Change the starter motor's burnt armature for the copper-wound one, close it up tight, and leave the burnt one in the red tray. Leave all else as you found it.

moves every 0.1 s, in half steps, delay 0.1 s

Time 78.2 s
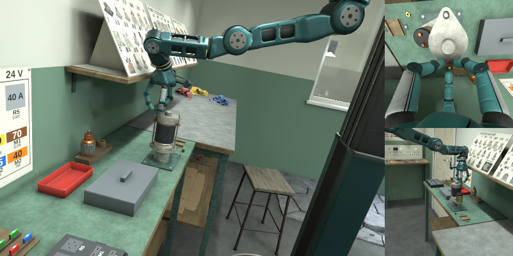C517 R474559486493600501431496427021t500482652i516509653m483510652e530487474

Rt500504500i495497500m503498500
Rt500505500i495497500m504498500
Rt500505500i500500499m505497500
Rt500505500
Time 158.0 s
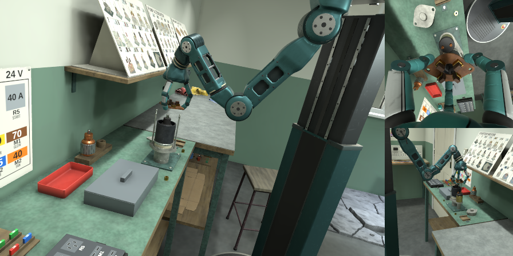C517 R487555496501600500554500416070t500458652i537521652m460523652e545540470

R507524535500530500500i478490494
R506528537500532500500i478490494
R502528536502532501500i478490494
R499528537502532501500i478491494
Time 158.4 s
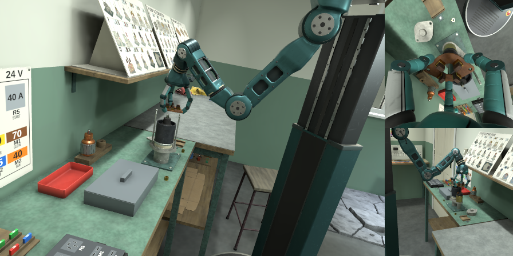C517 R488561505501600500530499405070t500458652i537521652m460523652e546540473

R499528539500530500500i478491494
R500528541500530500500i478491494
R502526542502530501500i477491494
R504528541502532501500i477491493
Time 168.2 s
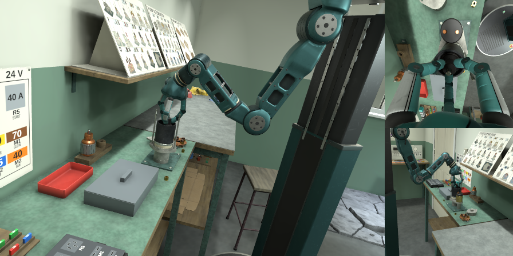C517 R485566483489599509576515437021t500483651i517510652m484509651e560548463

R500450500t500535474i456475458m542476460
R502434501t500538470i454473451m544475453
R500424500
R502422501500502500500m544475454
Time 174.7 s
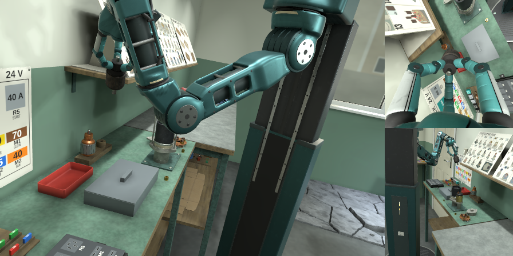C517 R450517420486583554522555420020t500483651i517510652m484509651e494534393

R503532499t501537472i453474449m546478454e496536498
R501536498t501537472i453474449m546478454e499538497
R501536498t501537472i453474449m546478454e498538499
R503536499t501537472i453474449m546478454e498538499
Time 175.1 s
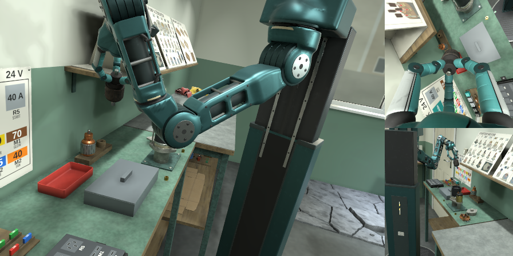C517 R450527420486583554522555420020t500483651i517510651m484509651e494545393

R503536499t501537472i453474449m546478454e498540499
R503538499t501537472i453474449m546478454e498540499
R502538501t501537472i453474449m546478454e498540499
R502538501t501537472i453474449m546478454e498540499
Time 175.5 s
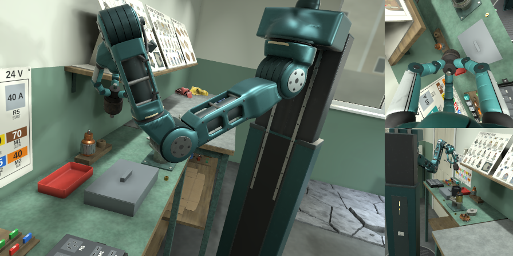C517 R450534420486583554522555420020t500483651i517510651m484509651e494552392

R503536499t501537472i453474449m546478454e498538499
R503528499t501537472i453474449m546478454e497532497
R503518499t501537472i453474448m546478454e495524496
R503508499t501537472i452474448m546478454e496516498
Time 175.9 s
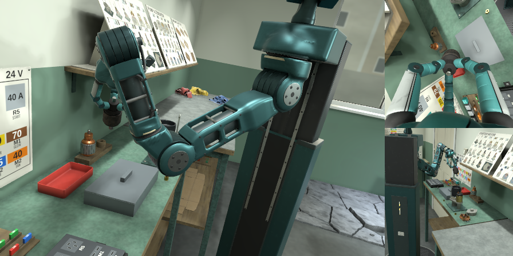C517 R450543420486583554522555420020t500483651i517510651m484509651e494560392

Rt501537472i452474448m546478454
Rt501537472i452474448m546478454
Rt501536472i452474448m546478454
Ri452474448m546478454
Ri452474448m546478454
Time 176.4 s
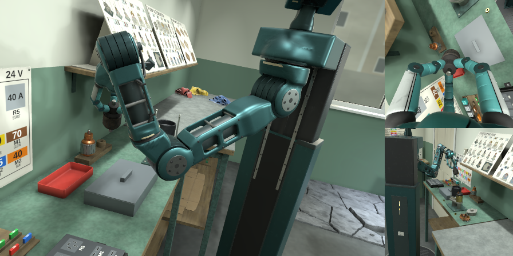C517 R450544420486583554522556420020t500483651i517510651m484509651e493562392

R496502500i452474448m546478454
R486510503i452474448m546478454
R471524507t501536473i452474448m546478454
R455540509502502501500t501536473i452474448m546478454
R441554512t501536473i452474448m546478455
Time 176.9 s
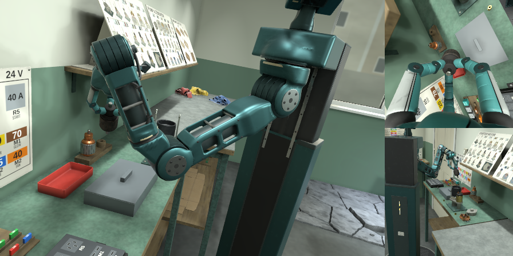C517 R446549421486583554522556420020t500483651i517510651m484509651e493564395

R435558514t501536473i452474448m546478455
R435560514502500501500t501536473i452474448m546478455
R437564514t501536473i452474448m546478455
R441562516t501536473i452474448m546478455
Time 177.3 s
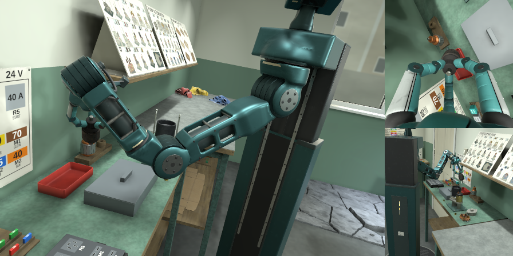C517 R432563424487583555521556420020t500483651i517510651m484509651e491565400

R443558517t501536473i452474448m546478455
R452548514t501536473i452474448m546478455
R468532508t501536473i452474447m546478454
R483514504498500504500t501536473i452474447m546478454
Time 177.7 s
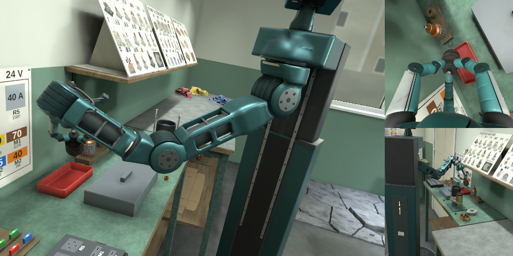C517 R421575427487583555521556420020t500483651i517510651m484509651e489563403

R494500499t501536473i452474447m546479454
Rt501536473i452474447m546479454
R503494499t501536473i452474447m546479454
Rt501536473i452474447m546479454
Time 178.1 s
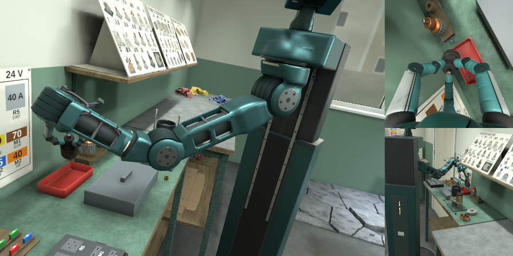C517 R418577428486583554521556420020t500483651i517510651m484509651e489562403

Rt501536473i452474447m546479455
Rt501536473i452474447m546479455
R504494500t501536473i452474447m546479455
Rt501536473i452474447m546479455
R504494500i452474447m546479455
Rt501536474i452474447m546479455
R503494499t501536474i452474447m546479455
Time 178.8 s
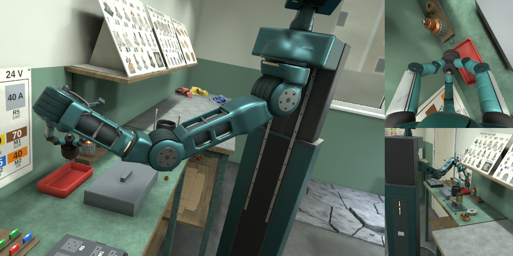C517 R419577428486583554521556420020t500483651i517510651m484509651e489563403

Rt501536474i452474447m546479455
R502500496504500500500t501536474i452474447m546479455
R503508493508498501500t501536474i452474447m546479455
R505520489514498504500t501536474i452474447m546479455
R506530485518500503500t501536474i452474447m546479455
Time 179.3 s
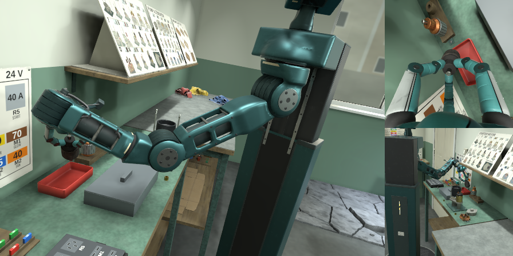C517 R419579427485581557521559422020t500483651i517510651m484509651e490565402

R505534483523500503500t501536474i452474447m546479455
R506536481522500505500t501536473i452474446m546479454
R506534481518500503500t501536474i452474447m546479455
R506532481514500502500t501536474i452474447m546479455
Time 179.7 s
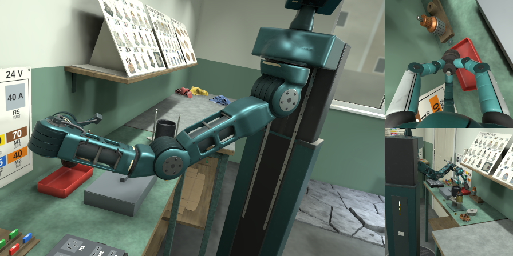C517 R420587424483571568519570431020t500483651i517510651m484509651e493567399

R508528482510500502500t501536474i452474448m546479455
R509526480t501536474i452474448m546479455
R508526477t501536474i452474447m546479455
R506528481t501535474i452474446m546479455
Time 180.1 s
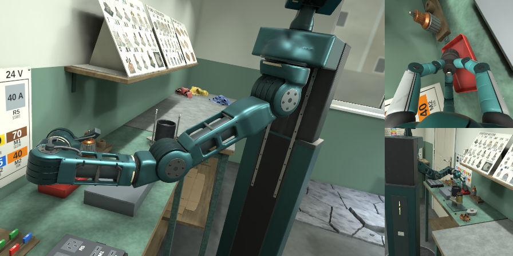C517 R421592421482567572518574436020t500483651i517510651m484509651e494566397

R504522485t501535475i452474447m546479455
R504518491t501534476i452474449m546479454
R502510496t501533477i452474449m547479454
Rt501533478i452474447m547479454
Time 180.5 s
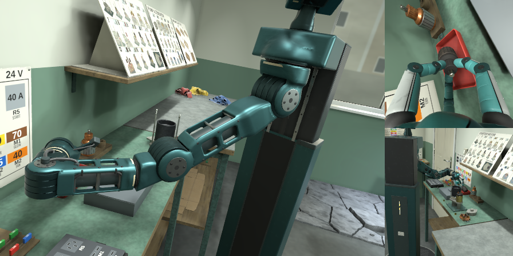C517 R422596417482566573518575437020t500485649i518510652m484509651e494564394

Rt501531479i451474444m548479453
Rt501531479i451474444m548479452
R499506502t501524485i457478461m539480467
Rt500509496i482491491m516493492
Rt500499500i500500501m500500501
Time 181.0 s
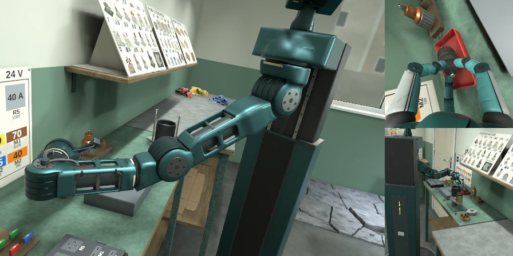C517 R422597417482566573518575436020t500485649i518510652m483510652e494564394

Rt500499500i501500500m499500500
Rt500498500i501501499m499500499
Rt500498500i501501499m499500499
Rt500494501i504502499m496502499
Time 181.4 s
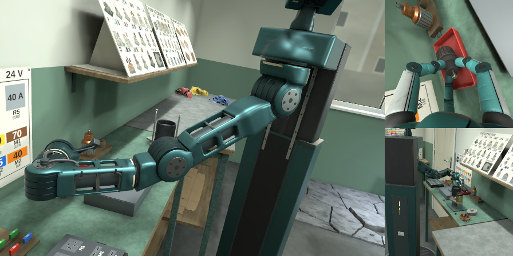C517 R422598417483567572519574436026t500483649i521512653m480511652e494564394

Rt500492502i504502499m495503500
R500498500t500492502i504502499m495503500
Rt500494502i502501500m498501500
Ri500500501
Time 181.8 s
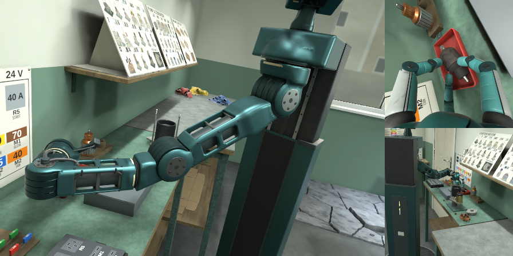C517 R422597417483567572519574435039t500474651i525515652m475514652e493564394

R502494496t500498501
R501484492m500500501
R504472485
R506460481
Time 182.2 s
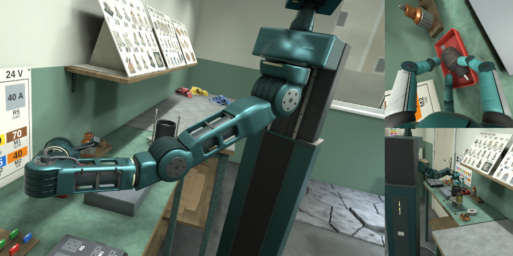C517 R422595416483567572519574435040t500472652i525514653m475514652e494564394

R504452485498500499500
R502448494
R497452523494502499500
R492460553490504498500
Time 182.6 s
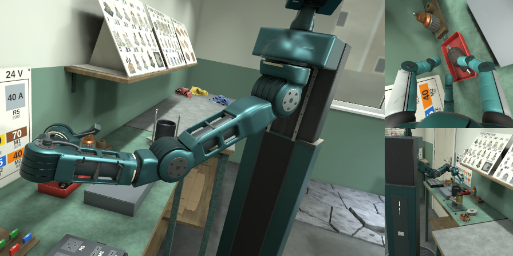C517 R423584415483569570519572433040t500472652i525514653m475514653e494564394

R491472583486504496500
R490480600485502496500
R494484606484500497500
R498482606486500498500
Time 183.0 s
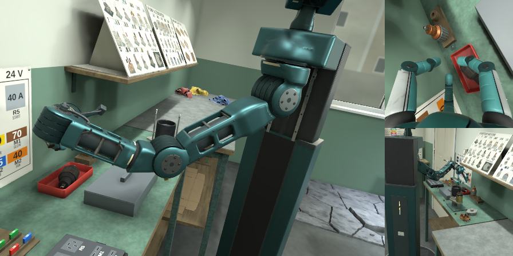C517 R421579432486576563519565426040t500472652i525514653m475514653e492566402

R502484601486500498500
R503486595487500499500
R504490571491500501500
R504492547494500499500
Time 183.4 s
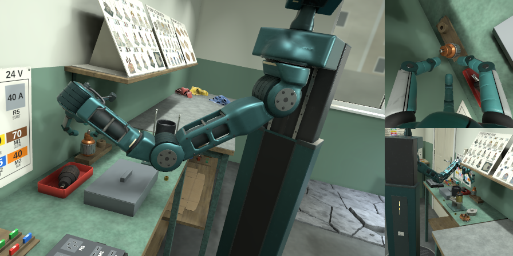C517 R421576453487583555520557420040t500472652i525514653m475514653e490569415

R501496522
hold
hold
hold
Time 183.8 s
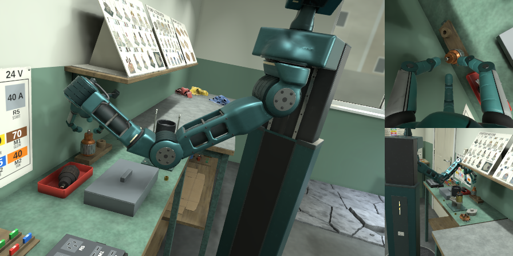C517 R421576457487584553520555419040t500472652i525514653m475514653e490569419

hold
hold
R498502499
hold
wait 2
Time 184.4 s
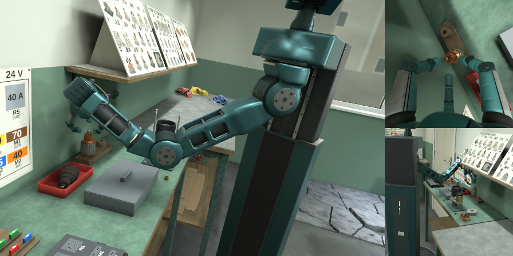C517 R421576457487584553520555419040t500472652i525514653m475514653e490569419

R500506504t500497501i502501500m498501500
R499514508
R498524514t500498500
R497528518497500501500
R497528518
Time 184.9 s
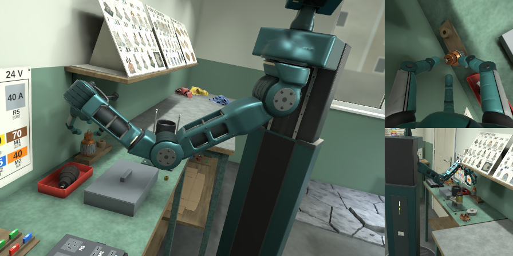C517 R421579459487584553520555419044t500470653i526515653m474515653e490571420

R497524516
R498518510
R498510506
hold
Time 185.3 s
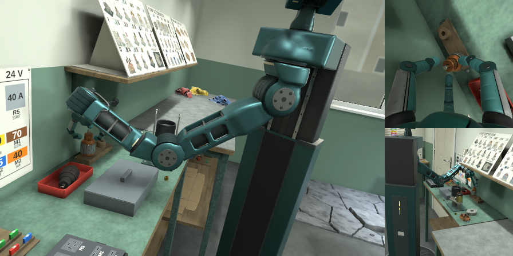C517 R420584462487584552520554418045t500470652i527515653m473515653e491572422

hold
hold
Rt500505500i495497499m505497499
hold
R500500500t500505500i495497500m505497500
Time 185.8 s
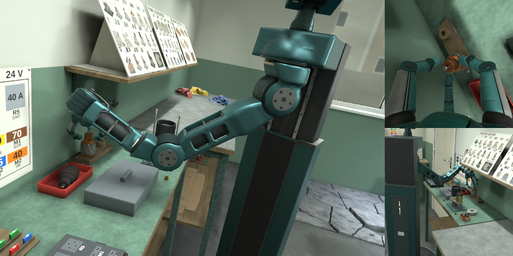C517 R420585462487584552520554418038t500473652i524514652m476514652e491572422

Rt500505500i496498500m504498500
Rt500505500i496498500m504498500
Rt500505500i496497500m505497500
Rt500505500i496498500
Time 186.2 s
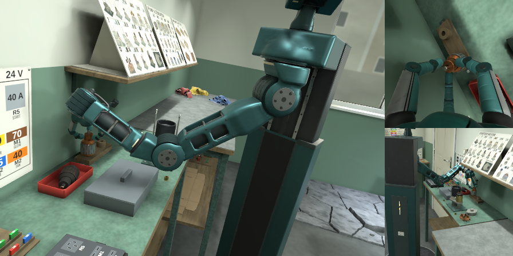C517 R420585462487584552520554418027t500479652i519511652m481511652e491572422

Rt500505500i496498500m504498500
Rt500505500i500500499m500500499
Rt500501500i498499499m502499499
Rt500516492i478487487m522487487
Rt500530479i461477468m539477468
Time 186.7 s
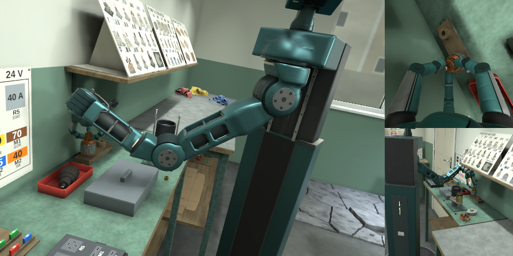C517 R420585462487584552520554418022t500483653i518510652m482510652e491572422

Rt500539468i453473450m547473450
Ri454474451
Rt500536471m545474452
hold
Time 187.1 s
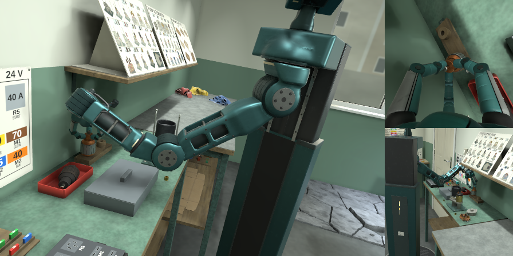C517 R420585462487585552520553418017t500486651i516509651m485509651e491572422

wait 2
R500496504
R500490504
R499480502
R499468502
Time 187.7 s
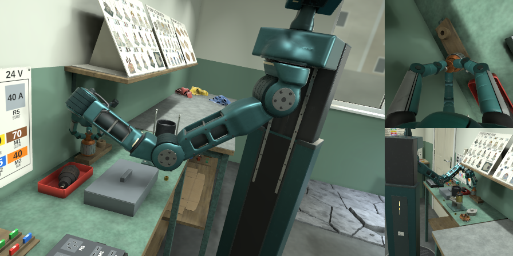C517 R420585462488585551521553418017t500486651i516509651m485509651e491572423

R503458497505500504500
R507456490506498507500
R513460469509494510500
R523466440512488514500
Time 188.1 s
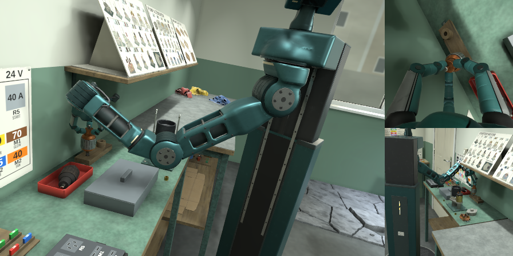C517 R421578460485584553520555419016t500487650i516509651m485509651e491572420

R535466417513482516500
R547468407512476514500
R555474408508472508500
R559476412504470502500
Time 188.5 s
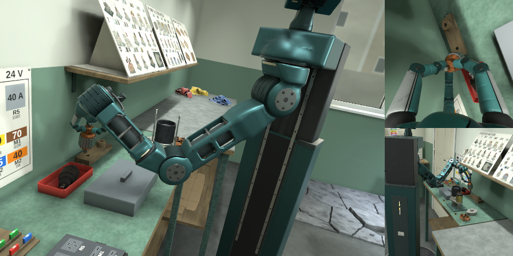C517 R427572445471578556524562426016t500487650i516509651m485509651e499579413

R560476417501466494500i454475451m545475452
R563478418498462490500i454475451m545476452
R568482418498462488500i454475451m545476452
R571484420498460488500i454475451m545476452
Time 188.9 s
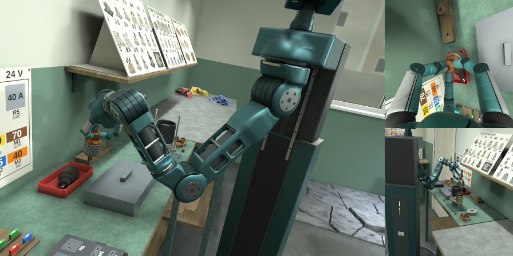C517 R439568427459578547543562434016t500487650i516509651m485509651e508585405

R571486422498458488500i454475451m545476452
R573492422498458488500i454475451m545476452
R573500427497458488500i454475451m545476452
R570510432497460488500i454475451m545476452
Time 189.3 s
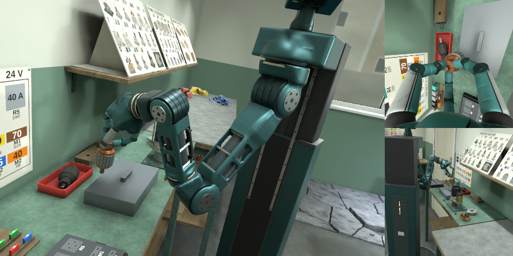C517 R456567408453583531568556452016t500487650i516509651m485509651e518589397

R558514446498468488500i454475451m546476452
R543514462499476491500i454475451m546476452
R525508478498486495500t500535472i454475451m546476452
R510502491499494497500i454475451m546476452
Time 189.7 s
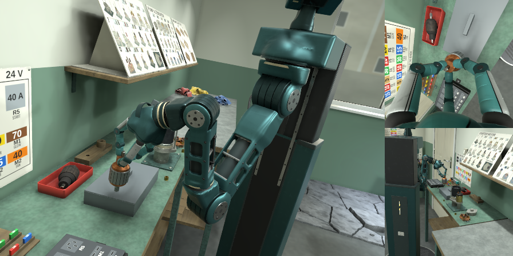C517 R466570398454586521579551467016t500487650i516509651m485509651e524591396

Ri454475451m546476452
Ri454475451m546476452
Ri454475451m546476452
R502492501i454475451m546476452
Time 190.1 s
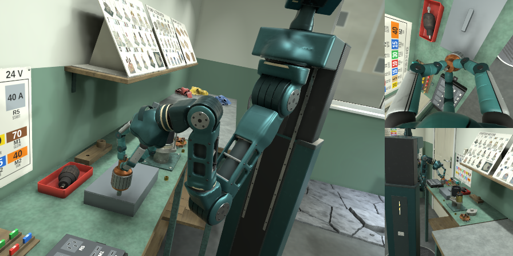C517 R467571397454587519581550469016t500487650i516509651m485509651e525591396

R502486501i454475451m546476452e499490497
R500478500i454475451m546477452e500480500
R501468498i454475451m546477452e500470500
R503460499i454475451m546477452e501464498
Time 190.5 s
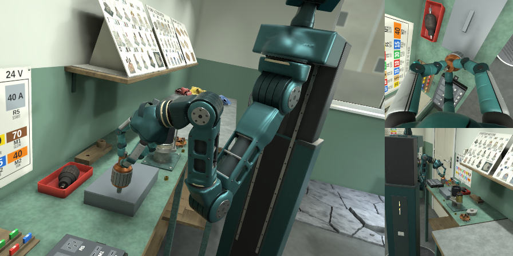C517 R467568397454587519581549469016t500487650i516509651m485509651e524589396

R504452500i454475451m546477452e497456497
R502446501i454475451m546477452e492452492
R502444501i454475451m546477452e491450492
R502448501i454475451m546477452e495454496
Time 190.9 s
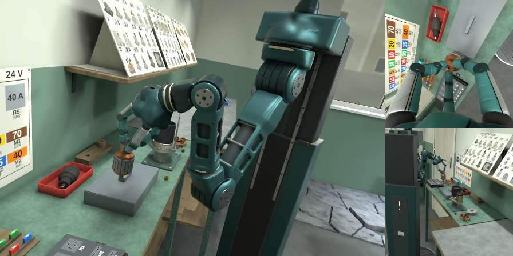C517 R467556397454587519581550469016t500487650i516509651m485509651e523578395

R502452501i454475451m546477452e499454497
R502452501t500535473i453475451m546477452e499454497
R502452501i453475451m546477452e499456497
R502456501i453475450m546477452e501458498
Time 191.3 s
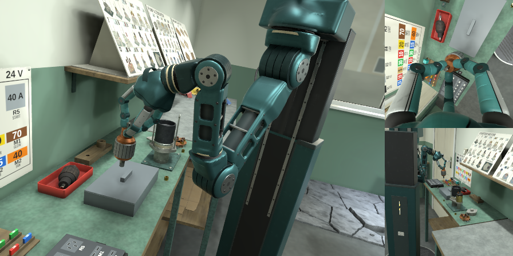C517 R467547397454587519581550469016t500487650i516509651m485509651e523568395

R503454499i453475450m546477452e499458497
R503456499i453475450m546477452e501458498
R502452501i453475450m546477452e499456497
R502454501i453475450m546477452e500458500
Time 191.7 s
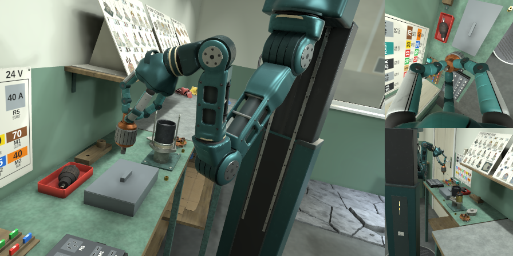C517 R467539397454587519581549469016t500487650i516509651m485509651e523561394

R502452501i453475450m546477452e499456497
R503452499i453475450m546477452e499456497
R502452501i453475450m546477452e499454497
R502454501i453475449m546477451e499456497
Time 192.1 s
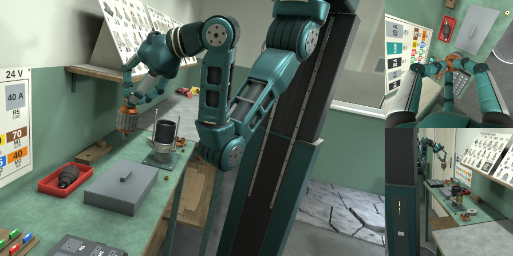C517 R467530397454587519581550469016t500487650i516509651m485509651e523552395

R502454501i453475449m546477451e499458497
R503454499t500534473i453475449m546477451e499456497
R503454499i453475449m546477451e499456497
R504454502i453475449m546477451e499458497
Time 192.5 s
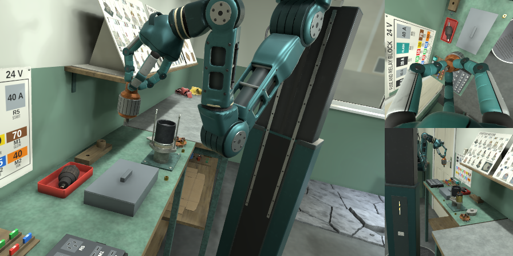C517 R467521397454587519581549469016t500486650i516509651m485509651e523543395

R504454502i453475449m546477451e499458497
R502454501i453475449m546477451e499458497
R502456501i453475449m546477451e501458498
R502460501i453475449m546477451e504460502
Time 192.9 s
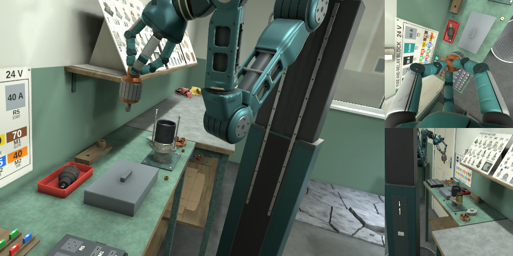C517 R467512397454587519581550469016t500486650i516509651m485509651e523534394

R502466501t500534474i453475449m546477451e508464506
R503476499i453475449m546477451e507478505
R503486499i453475449m546477451
Ri453475449m546477451
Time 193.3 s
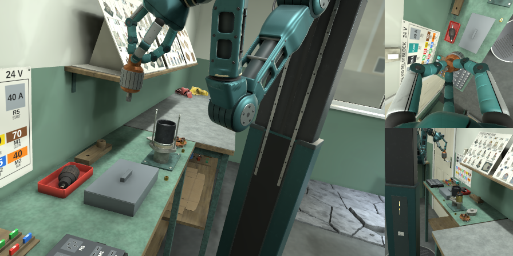C517 R467507397454587519581549469016t500486650i516509651m485509651e525527396

Ri453475449m546477451
Ri453475448m547477451
Ri453475448m547477451
Ri453475448m547477451
Ri453475448m547477451 B497500495
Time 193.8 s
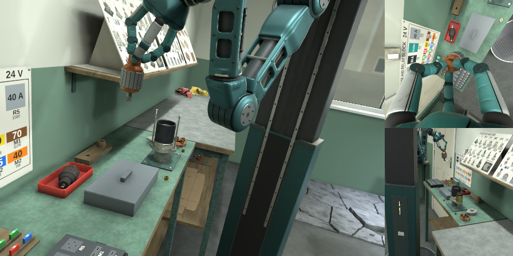C517 R467507397454587519581549469016t500486650i516509651m485509651e525527396

Ri453475448m547477451 B489500483
R503494503i453475448m547478451 B479501469
R504492511i453476448m547478451 B469501459
Ri453476448m547478451 B462501452
